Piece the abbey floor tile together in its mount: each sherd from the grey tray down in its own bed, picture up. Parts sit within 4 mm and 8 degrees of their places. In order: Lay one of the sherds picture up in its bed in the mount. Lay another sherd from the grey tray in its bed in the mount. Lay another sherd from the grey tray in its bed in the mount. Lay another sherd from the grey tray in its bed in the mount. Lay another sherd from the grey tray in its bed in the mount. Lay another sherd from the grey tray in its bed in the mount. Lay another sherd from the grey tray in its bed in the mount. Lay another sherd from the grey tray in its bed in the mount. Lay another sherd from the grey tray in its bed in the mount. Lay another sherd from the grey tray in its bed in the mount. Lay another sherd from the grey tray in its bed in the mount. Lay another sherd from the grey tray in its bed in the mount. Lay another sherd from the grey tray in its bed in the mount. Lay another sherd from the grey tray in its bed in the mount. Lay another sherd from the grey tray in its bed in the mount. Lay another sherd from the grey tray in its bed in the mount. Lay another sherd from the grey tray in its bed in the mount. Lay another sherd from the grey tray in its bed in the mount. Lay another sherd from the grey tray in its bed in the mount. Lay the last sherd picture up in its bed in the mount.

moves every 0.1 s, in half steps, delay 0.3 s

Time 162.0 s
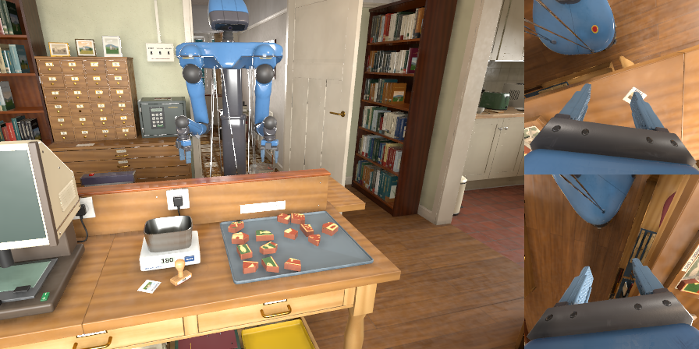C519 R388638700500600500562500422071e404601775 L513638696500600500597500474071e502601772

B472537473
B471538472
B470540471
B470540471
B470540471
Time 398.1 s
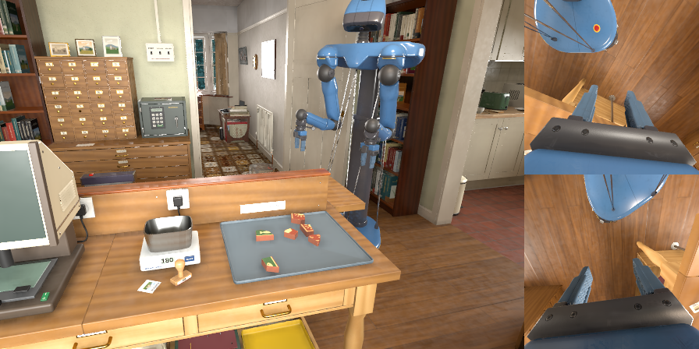C519 R565638766500600500535500406073e631601806 L650638674500600500554500416050e697601735

B513528501
B516532500
B518536501
B520540501
B522544501
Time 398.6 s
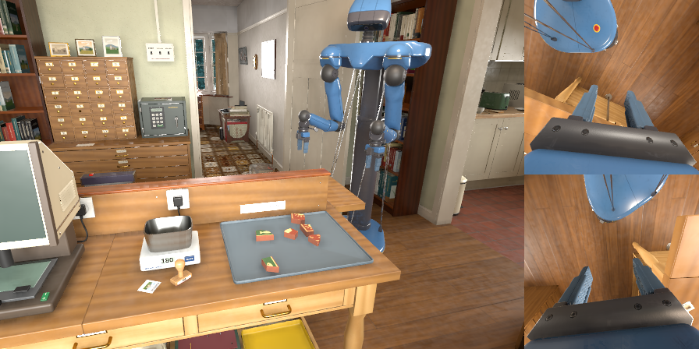C519 R569638753500600500535500406073e634601795 L654638661500600500554500416050e700601724

B524548501
B526551501
B527554501
B528557501
B529559502
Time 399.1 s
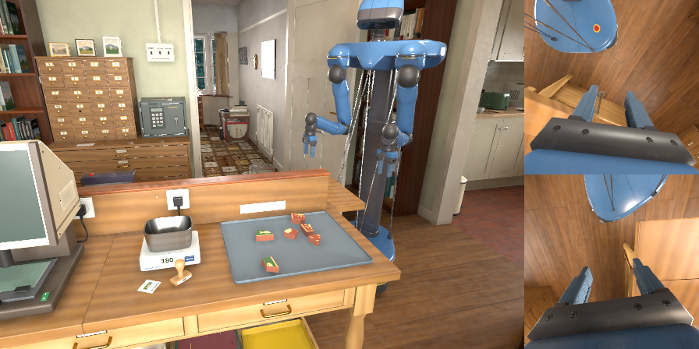C519 R577638727500600500535500406073e641601771 L662638635500600500554500416050e708601700

B531561502
B532563502
B532564501
B532565501
B533565502
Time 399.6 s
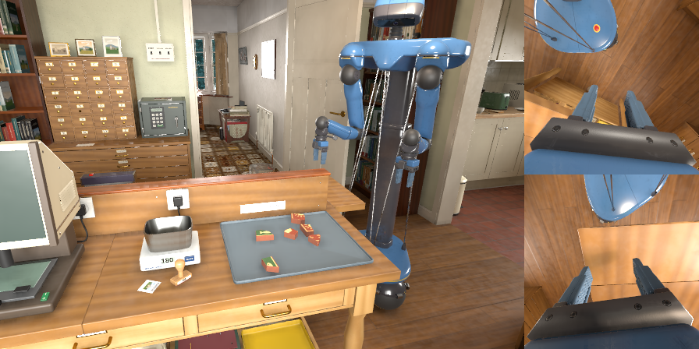C519 R587638691500600500536500407073e651601736 L673638600500600500554500416050e718601666

B533565502
B532565501
B531564501
B531562502
B531561502
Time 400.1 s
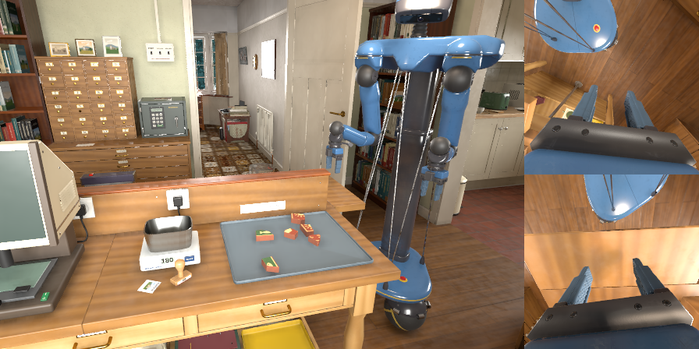C519 R599638652500600500536500407073e662601698 L686638562500600500555500416050e730601628

B530559501
B528556501
B527553501
B525550502
B523547501
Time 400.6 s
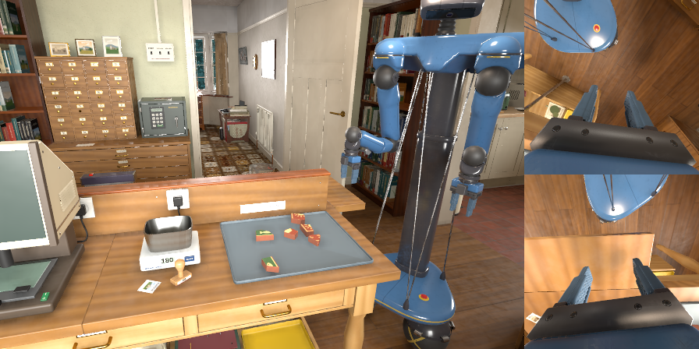C519 R610638616500600500537500407073e674601661 L697638526500600500555500417050e741601591

B521543501
B520539501
B518535501
B515531501
B513526501
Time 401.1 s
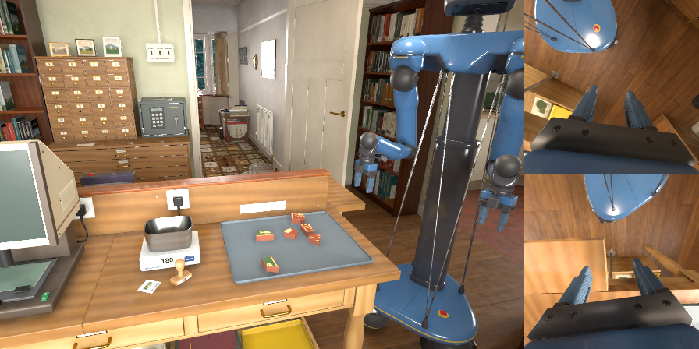C519 R619638587500600500537500407073e683601632 L707638498500600500556500417050e751601563

B511521500
B508515500
B505510500
B502505500
B502502499
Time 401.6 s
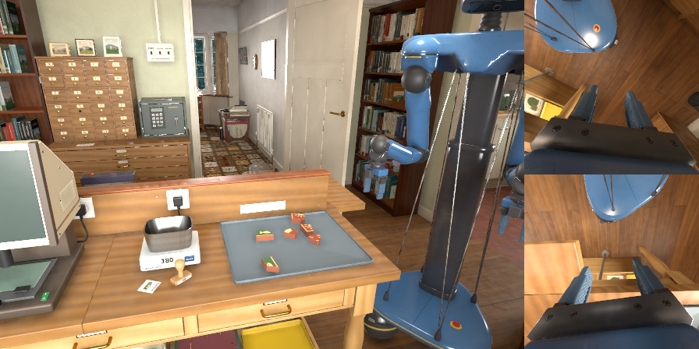C519 R624638571500600500537500407073e688601615 L712638482499600500556500417050e756601546

B506501496
B513502492
B520504488
B526505484
B531506480
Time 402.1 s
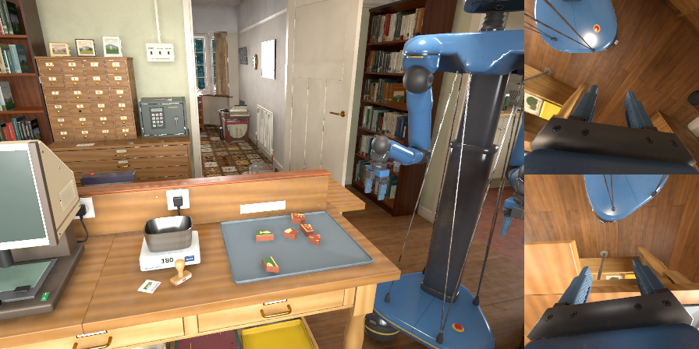C519 R624637569500600500536500407073e688601610 L710637479499600499555500416050e755601540

B535506477
B538506474
B541506473
B543507472
B543507471
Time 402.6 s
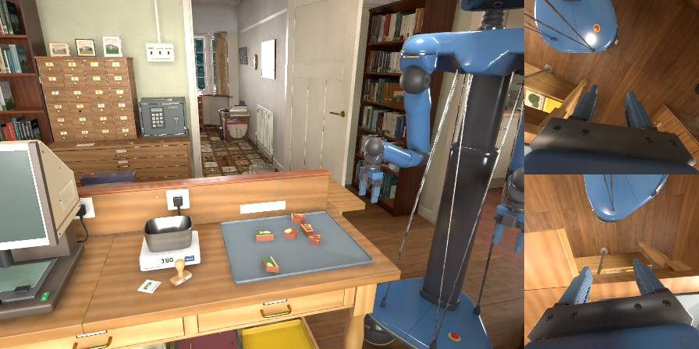C519 R614638562500600500530500405073e683601601 L695638466499600500549500413050e746601527

B543507471
B542507473
B539506475
B535505476
B531505479
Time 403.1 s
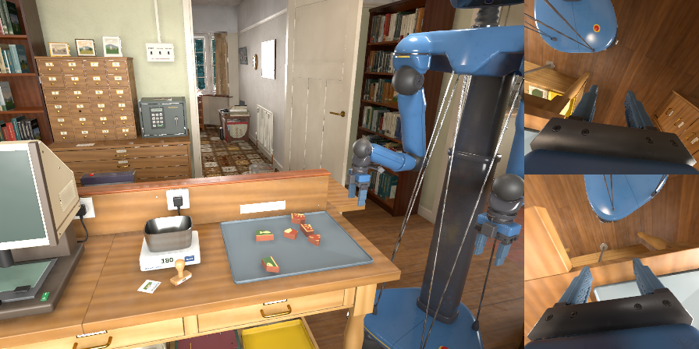C519 R599638554500600500519500402073e671601586 L668638450500600500539500408050e726601506

B526505483
B520503487
B513502491
B507501495
hold
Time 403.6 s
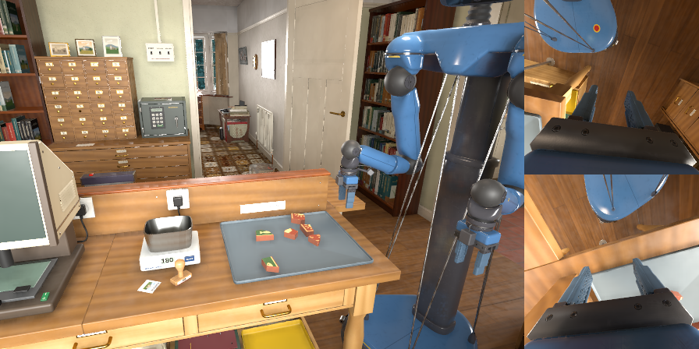C519 R587638550500600500511500401073e661601575 L648638440500600500532500405050e709601490

hold
hold
hold
hold
R490500494499500503486
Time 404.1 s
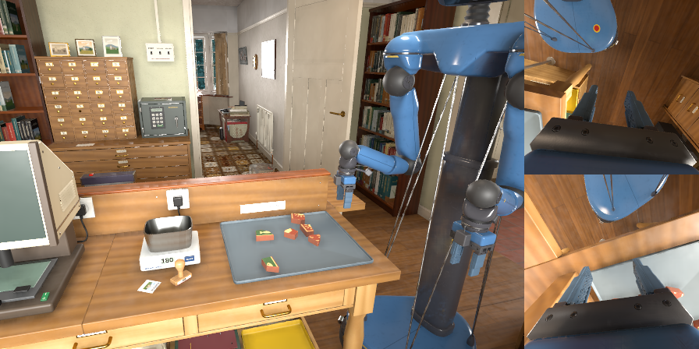C519 R586638550500600500510500401073e659601573 L645638440500600500531500405050e705601487

R476500490498500505500
R450500480498500505500
R421500469497500504500
R399500458499498503500
R391500453
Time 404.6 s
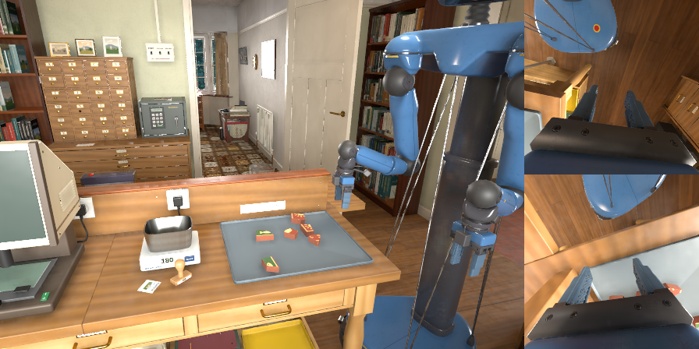C519 R582638548497600499510500401073e658601572 L645638439500600500531500405050e705601487

R389498452
R390498454498498501500
R392498455500498500500
R391498453501498497500
R391500453502498495500
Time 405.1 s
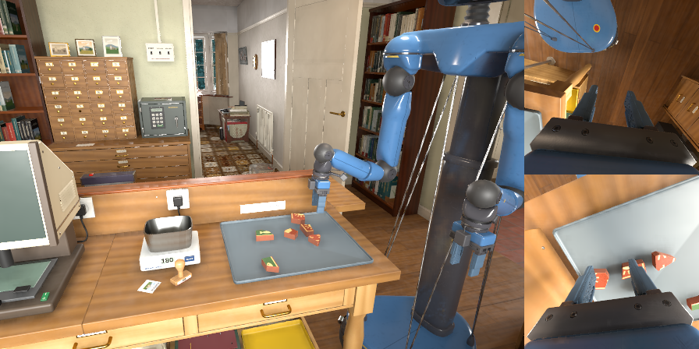C519 R553638536496600499511499401059e630606564 L645638439500600500531500405050e705601487

R390500454502498495500
R390500454
R392502455500498500500
R401508459
R416514465
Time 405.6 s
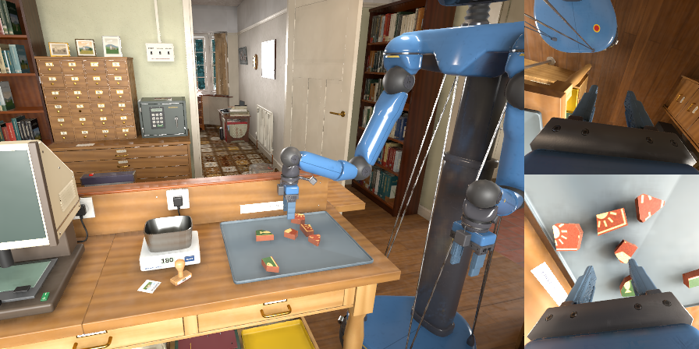C519 R523638524501600500513500401059e599599552 L645638439500600500531500405050e705601487

R443520477
R471520489
R491514496
R497506499
hold
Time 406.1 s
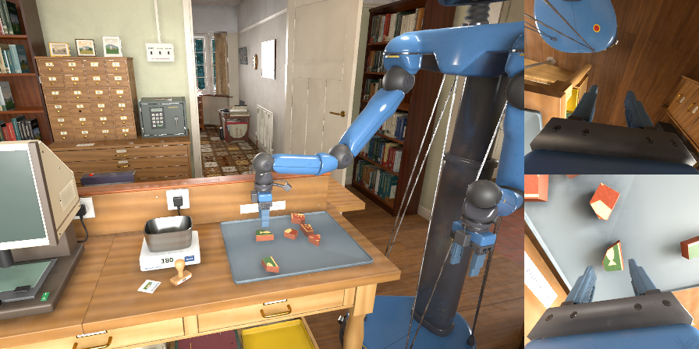C519 R501642515501600500514500401059e575583543 L645638439500600500531500405050e705601487

hold
hold
hold
hold
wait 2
R503500501
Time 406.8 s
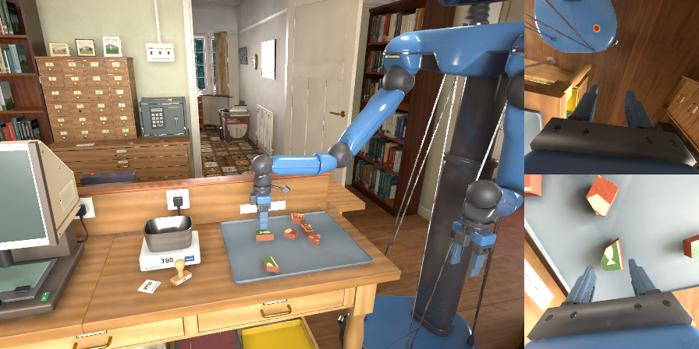C519 R500643515500600500514500401059e575583543 L645638439500600500531500405050e705601487

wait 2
R500498500
hold
R500502500
R500514500
R500528500
R500536500
R500536500
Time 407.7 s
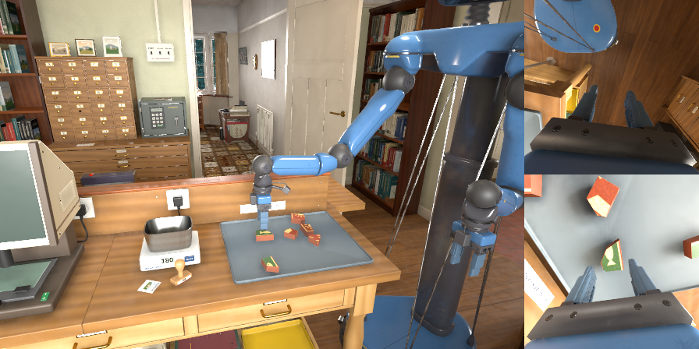C519 R501643515500600500514500401059e575584543 L645638439500600500531500405050e705601487

R500526500
R500516500
R500508500
R503504501500498500500
hold
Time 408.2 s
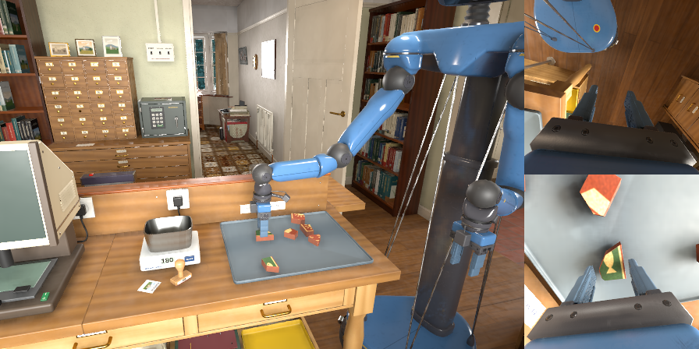C519 R501651515501600500514500401059e575583543 L645638439500600500531500405050e705601487

hold
R500498500500500500460 L500500500500500500510
R500498500500500500460
R500498500500500500460
hold
R500500500
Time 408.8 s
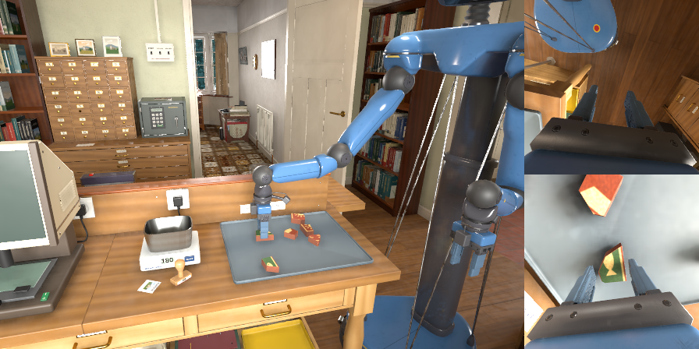C519 R501653515500600500515500401059e575583543 L645638439500600500531500405050e705601487

R500500500500500500460
R500498500500500500490
R500490500500500500490 L492500507
R501478502500500500490 L480500513
R506454503 L457500529499500503500
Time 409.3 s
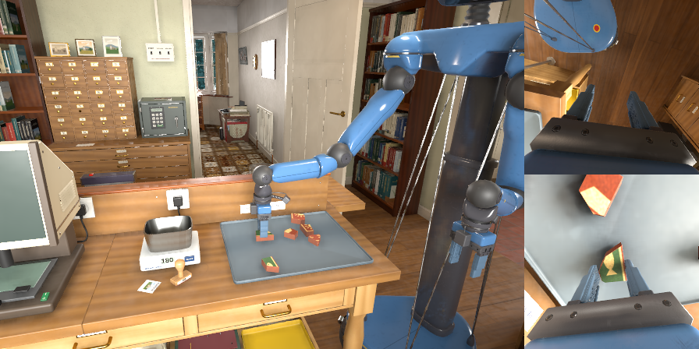C519 R501652515500600500515500401046e575583543 L645638439500600500531500405060e705601487

R520434507500496500500 L432500547499502503500
R553442521500482500500 L416500559499504503500
R587464536500468500500 L405500564500504504500
R608484545500456500500 L403500568500504504500
R614494548500448500500 L403498568502504503500
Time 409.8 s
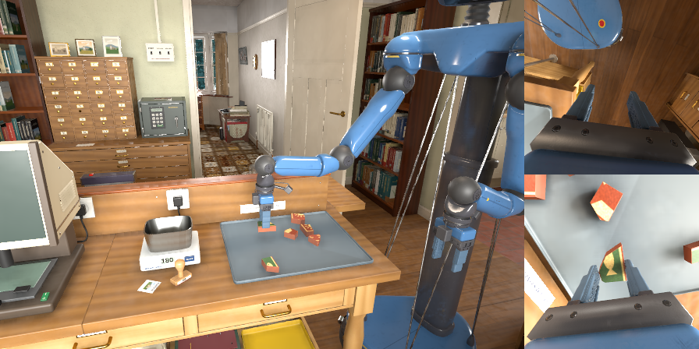C519 R504641516500600500518500402046e578586544 L633638447499600499530499405060e705602480

R614498548500446500500 L403498568
R616500547499446503500 L401500569502504503500
R616500547500446504500 L403500568503504501500
R614500548500444504500 L402500566502504499500
R614500548502444503500 L402500566501504497500
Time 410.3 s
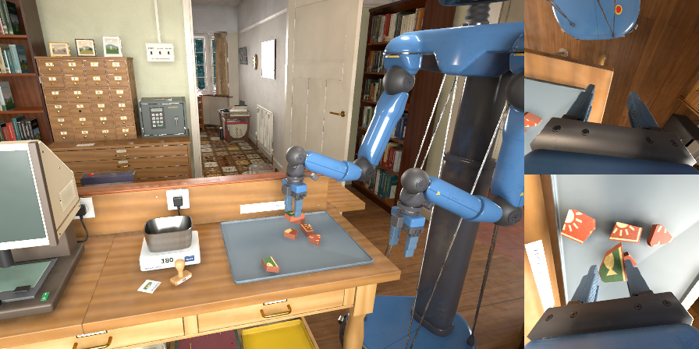C519 R533638528498600499558500419046e603601554 L607638466496600499527500404060e687606469

R616500547503446501500 L403500568500504496500
R616500547503448498500 L405498567501504497500
R611500548503452498500 L404500565502504499500
R596498540503464496500 L404502565502504499500
R578498532503480496500 L405502564
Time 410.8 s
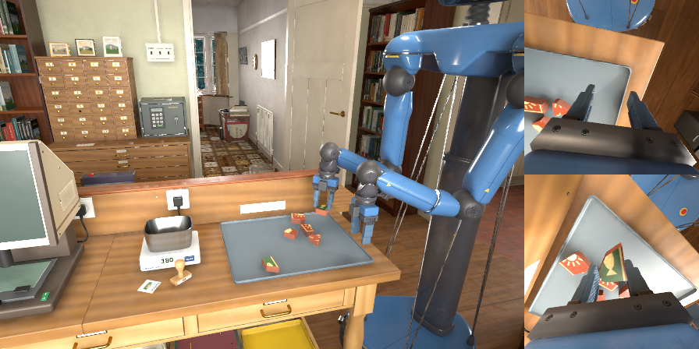C519 R565637541495600498591504458046e636606566 L581639485499600499523499403060e660603472

R550500520502492495500 L411510559501502502500
R524500510502498495500 L423516550
R506500503 L450520533
R502500499501500497500 L474518515
R502500499 L492514502
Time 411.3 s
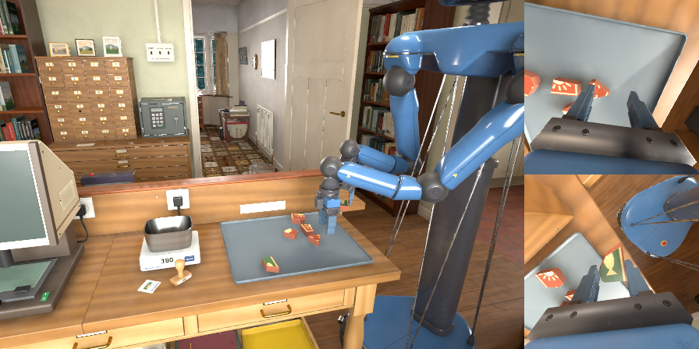C519 R586637549499600499598501480046e659601573 L554641503500600500520500402060e631589483

L497506499
hold
hold
hold
hold
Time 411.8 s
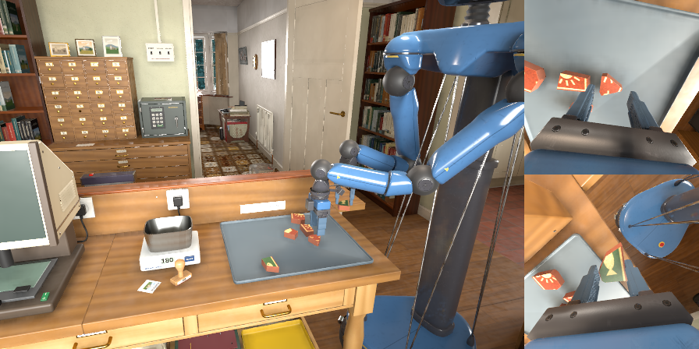C519 R586637549500600500598500480046e659601573 L551644505500600500520500402060e628586484

hold
hold
L502514499
L500530500
L500538500
L500538500
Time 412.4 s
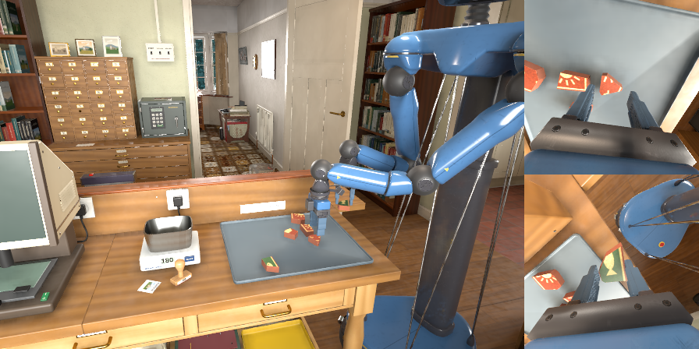C519 R586637549500600500598500480046e659601573 L551644505500600500520500402060e628586484

L500530500500502500500
L500518500
hold
hold
L500500500
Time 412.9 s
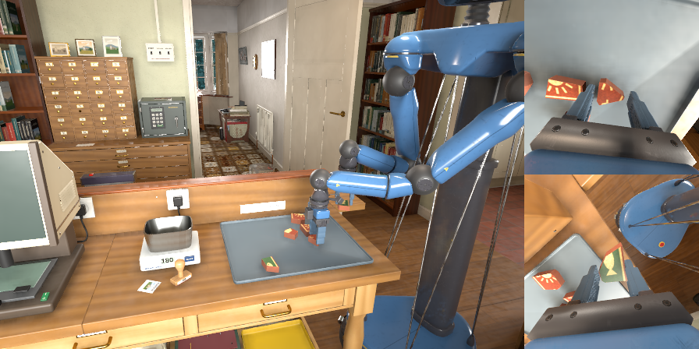C519 R586637549500600500598500480046e659601573 L551653505500600500520500402060e628586484

hold
L500500500500500500460
L500498500500500500460
L500498500500500500460
hold
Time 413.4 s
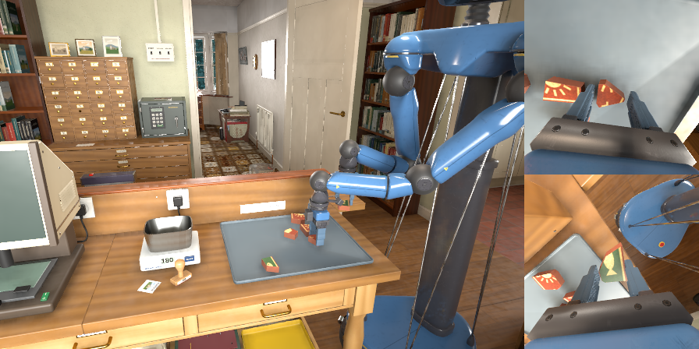C519 R586637549500600500598500480046e659601573 L551654505500600500519500402060e627586484

L500500500500500500460
L500500500500500500490
L500498500500500500490
L500490500500500500490
L502478499
L505452497
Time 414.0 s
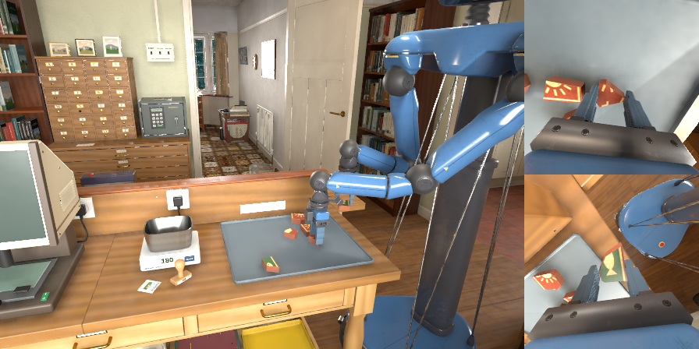C519 R586637549500600500598500480046e659601573 L551654505500600500519500402046e627586484

L514432492
L542438472
L571458451500504500500
L591480438499506498500
L600492433499508498500
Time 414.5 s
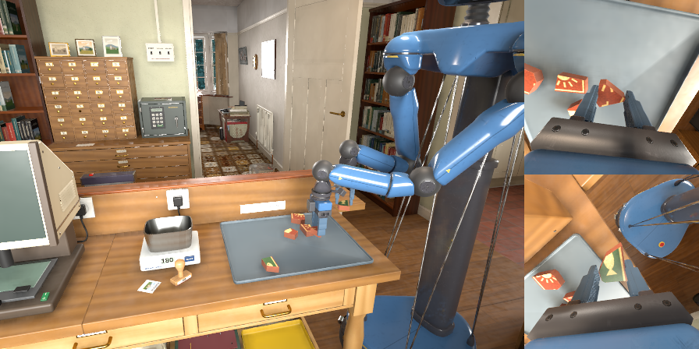C519 R586637549500600500598500480046e659601573 L553642504499600500519500402046e629587483

L602498432500508500500
L602500432499508503500
L600500433499508503500
L599500431499508503500
L601500430497508504500
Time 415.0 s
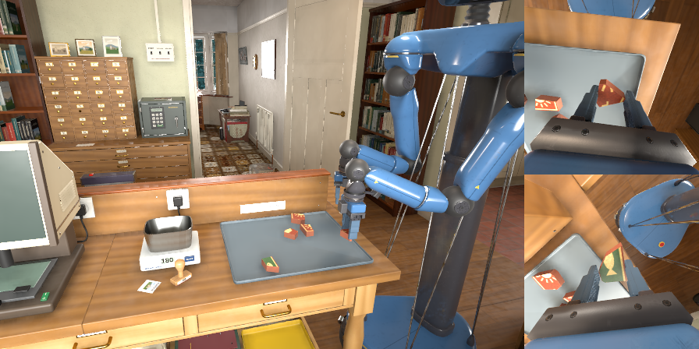C519 R586637549500600500598500480046e659601573 L578638486498600501513501401046e652600474

L602500432497508502500
L602500432497508499500
L602500432499508498500
L602500432498508497500
L599500431496508497500
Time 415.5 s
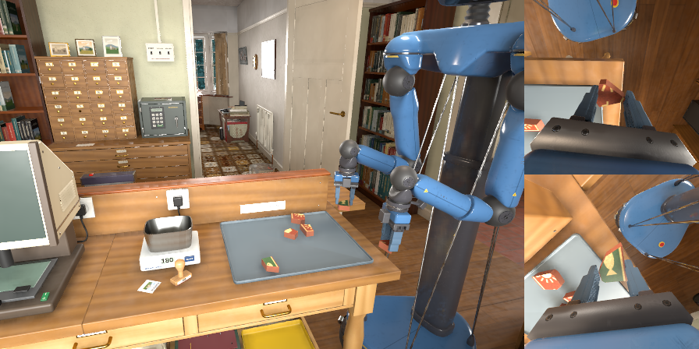C519 R586637549500600500598500480046e659601573 L605638467495600500506500400046e681606469

L599500431498508497500
L598500434499508494500
L588500444499506494500
L570500454
L545500470
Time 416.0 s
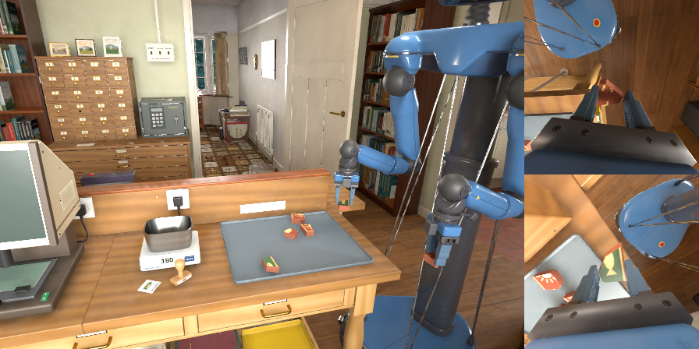C519 R586637549500600500598500480046e659601573 L635637447497600500497500400046e705602480

L522500486501500497500
L508502493
hold
hold
hold
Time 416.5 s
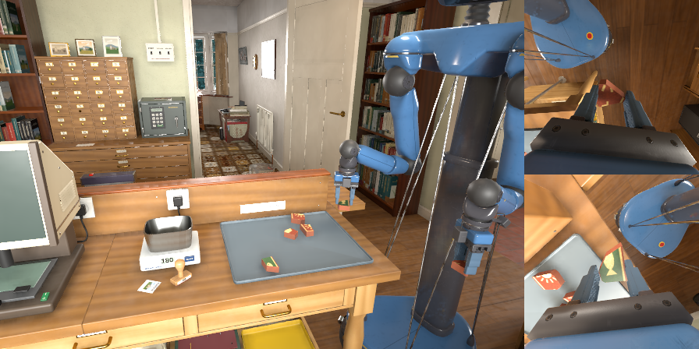C519 R586637549500600500598500480046e659601573 L645637440499600500496500400046e706601488

B497499502
B488498508
B476496516
B464493525
B454490532
L508496507498500501500 B447488537
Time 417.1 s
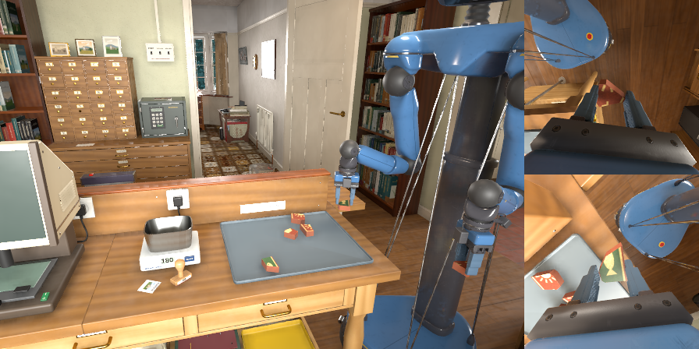C519 R587638549500600500598500481046e660601574 L647638440500600500497500400046e708601489

B441487541
B439486543
B439486544
B441487543
B445488540
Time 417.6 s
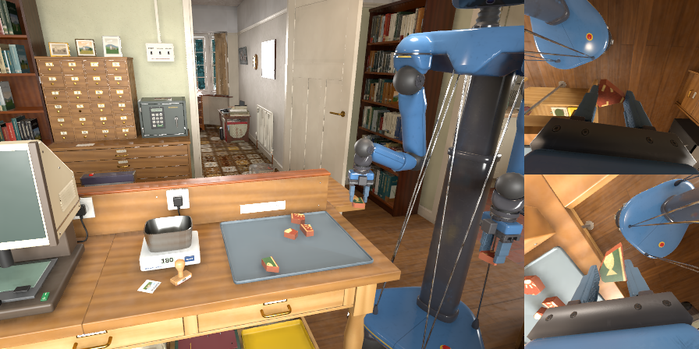C519 R605637556500600500600500493046e674601589 L678638456500600500510500400046e732601511

B452490534
B461492528
B472494520
B484497512
B494499504
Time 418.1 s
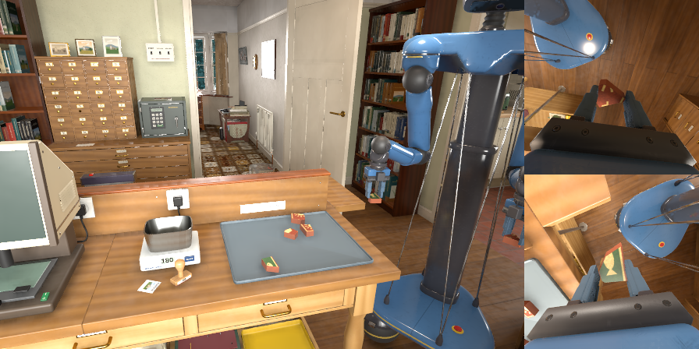C519 R626637568500600499600500510046e689601613 L715637482499600500526500403046e760601547

B499499501
B499496500
B496493500
B493490500
B491487500
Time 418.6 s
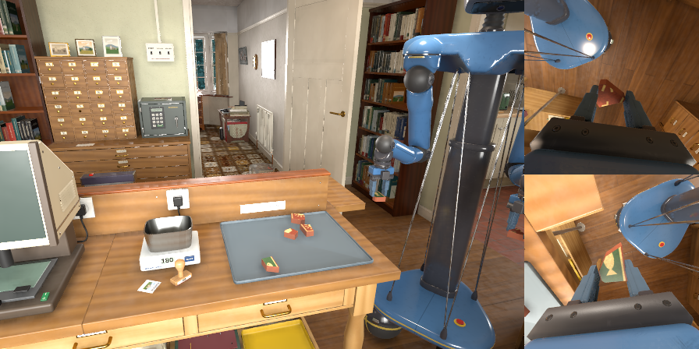C519 R629637570500600500599500513046e690601617 L721638486500600500529500404046e762601552

B490484501
B489482501
B489480501
B488478500
B486476501
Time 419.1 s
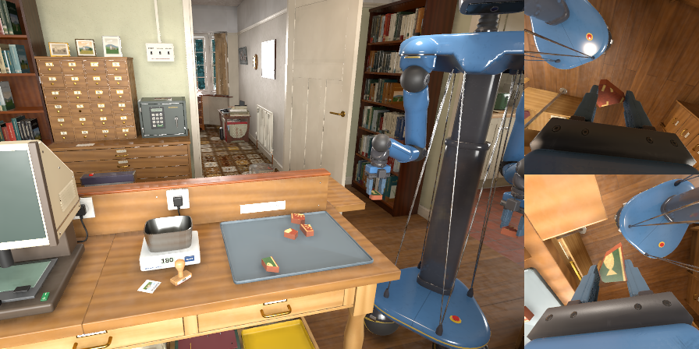C519 R627637578500600500599500513046e688601625 L719638494500600500529500404046e760601560

B484473501
L501498502 B483471501
B482469501
B481467501
B480465501
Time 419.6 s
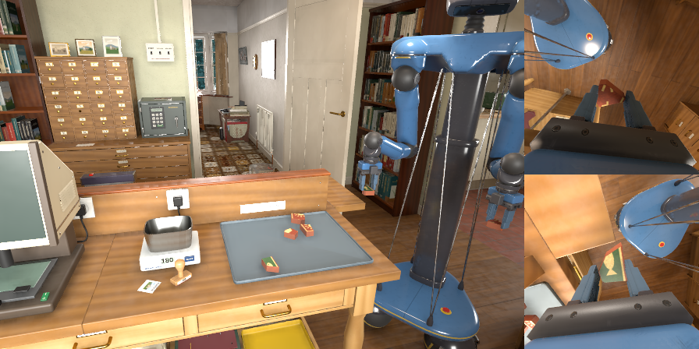C519 R622637592500600500599500513046e682601641 L714638509500600500530500404046e755601576

B479463501
B478462502
B477461502
B476459501
B476458501
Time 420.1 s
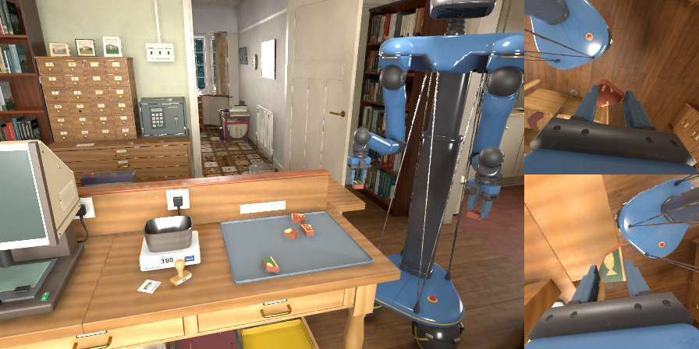C519 R615637613500600500599500514046e675601662 L708638530500600500530500405046e748601597

B475457502
B475456502
B474455501
B474455501
B474455502
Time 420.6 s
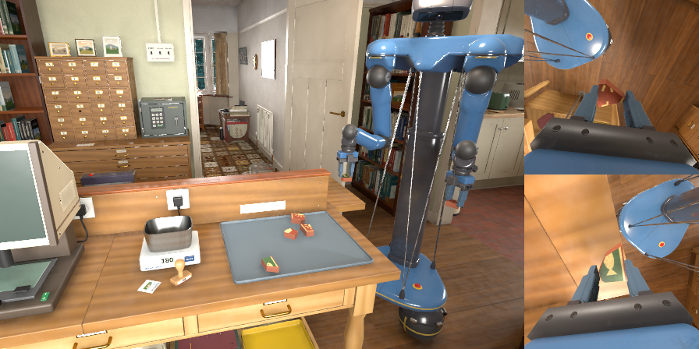C519 R607637638500600500599500514046e667601687 L700638555500600500531500405046e740601623

B473454502
B473454502
B473454501
B474454501
B474454502
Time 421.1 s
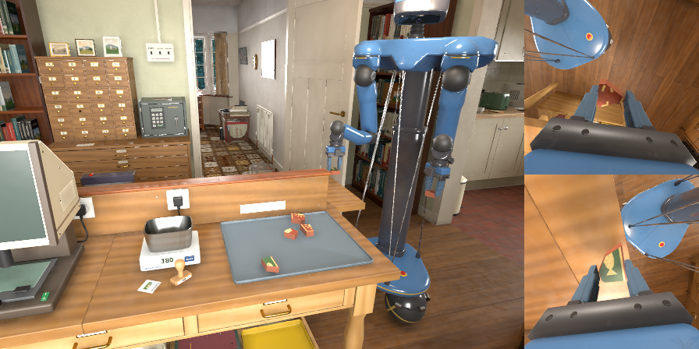C519 R598637665500600500599500515046e657601715 L692638583500600500531500405046e731601651

B474455502
B475456501
B475457501
B475458502
B476459502
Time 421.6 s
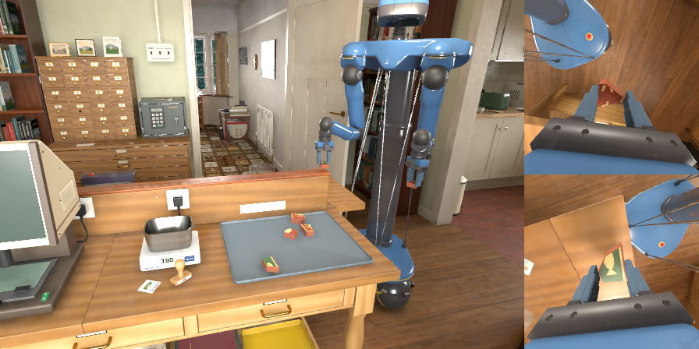C519 R589637692500600500599500515046e648601742 L683638610500600500532500405046e722601679

B477460501
B478461501
B479463501
B480465501
B480467501
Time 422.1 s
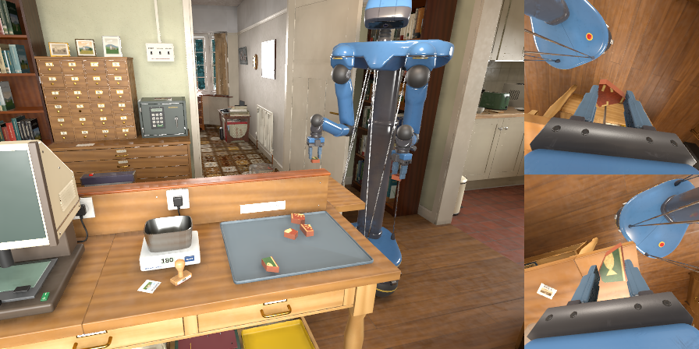C519 R581637714500600500599500516046e641601762 L676638633500600500532500405046e715601699

B482469501
B483470501
B484472501
B485475501
B487477501
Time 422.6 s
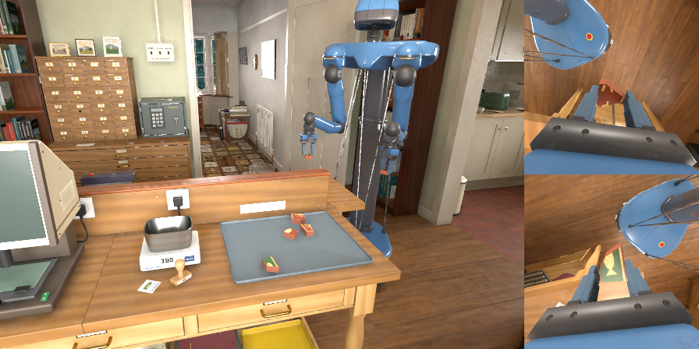C519 R574637735500600500599500516046e633601783 L669638654500600500533500405046e708601720

B488480501
B490482501
B491485501
B493487500
B494489500
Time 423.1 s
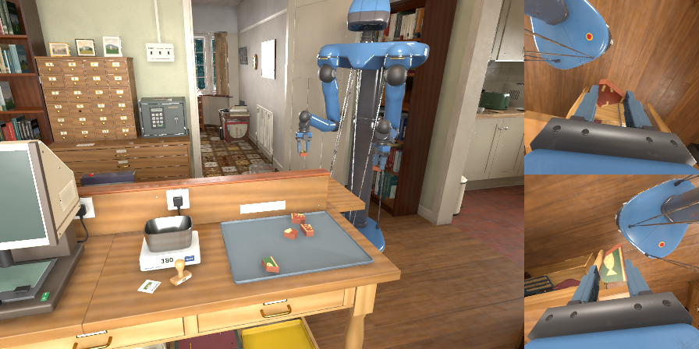C519 R568637749500600500599500517046e628601797 L664637669500600500533500406046e702601735

B495492500
B497495500
hold
B500497501
B502492503
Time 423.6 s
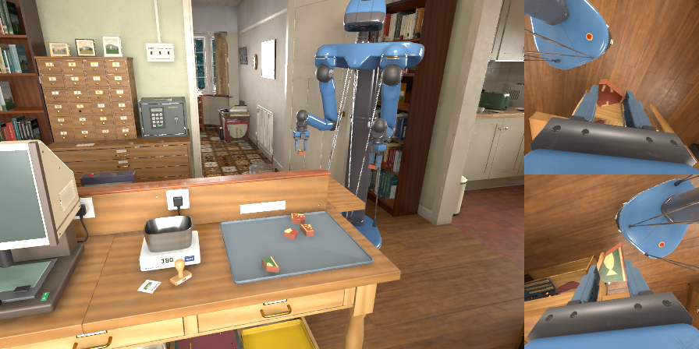C519 R566637756500600500599500517046e625601805 L661637676500600500533500406046e700601743

B504485506
B507478509
B509470511
B511464513
B513458515
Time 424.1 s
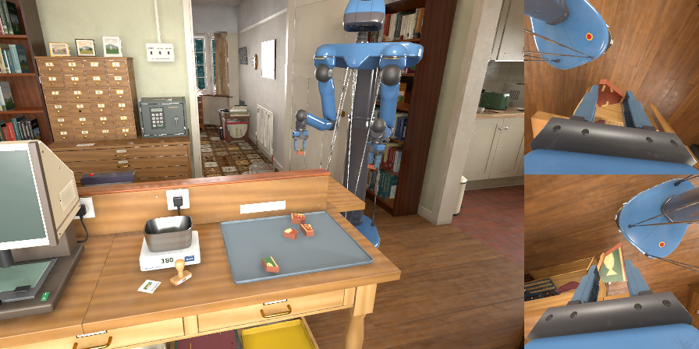C519 R562637757500600500598500518046e619601807 L659638678499600500534500406046e695601746

B514454518
B516449520
B518445521
B519440522
B520437524
